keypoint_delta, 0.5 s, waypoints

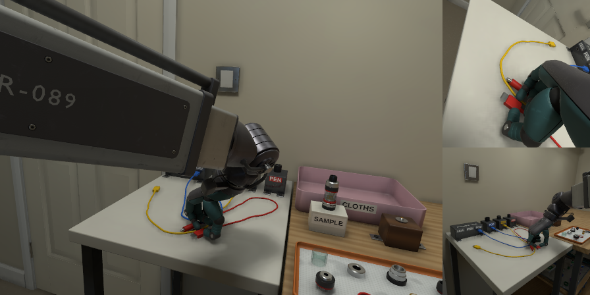R -21 302 496, 3 100 -3, -68 4 73, 2, tips 17 32 104, 19 61 104, 6 36 87, -9 31 78, -19 32 70. Base. Camera 302, 1 22 98, 100 -6 0

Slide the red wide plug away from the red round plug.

R514500484499501505502501496t501504497i501496498m500499496r500499496l501500498 B500500500
